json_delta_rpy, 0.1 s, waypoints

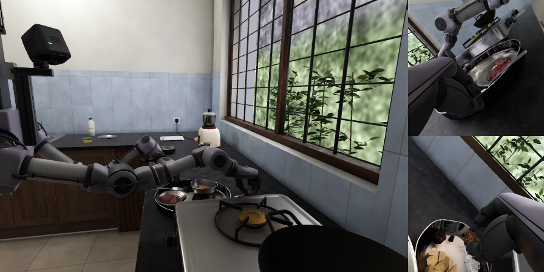R 828 -327 75, 31 -9 -95, 95 1 31, 17, tips 15 31 124, 22 64 125, 5 63 125, -12 43 55, -28 40 50. L 612 -18 30, 12 -42 -90, -24 87 -44, 0, tips 15 -42 124, 21 -54 126, 5 -55 126, -12 -57 122, -29 -50 109. Base. Camera 274 -980 454, 46 87 -19, 88 -47 1

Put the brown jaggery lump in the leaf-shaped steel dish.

{"right": {"position": {"x": 2.0, "y": -1.0, "z": -2.1}, "rotation": {"roll": -0.2, "pitch": -0.3, "yaw": -0.4}, "grip": 0.03, "thumb": {"thumb_x": 2.2, "thumb_y": 17.1, "thumb_z": -5.3}, "index": {"index_x": -1.0, "index_y": -9.8, "index_z": -3.0}, "middle": {"middle_x": 0.0, "middle_y": -6.6, "middle_z": -2.6}, "ring": {"ring_x": 0.2, "ring_y": -0.6, "ring_z": 0.3}, "little": {"little_x": 0.3, "little_y": -0.1, "little_z": 0.4}}, "left": {"position": {"x": -0.4, "y": -0.1, "z": 0.2}, "rotation": {"roll": -0.1, "pitch": 0.1, "yaw": 0.1}, "thumb": {"thumb_x": 3.0, "thumb_y": -18.6, "thumb_z": -7.9}, "index": {"index_x": -1.0, "index_y": 10.6, "index_z": -4.7}, "middle": {"middle_x": 0.0, "middle_y": 6.0, "middle_z": -3.1}, "ring": {"ring_x": 0.0, "ring_y": 3.3, "ring_z": -1.2}, "little": {"little_x": -2.5, "little_y": 1.4, "little_z": 0.1}}, "base": {"forward": 0.2, "left": 0.2, "turn_left": 0.0}}
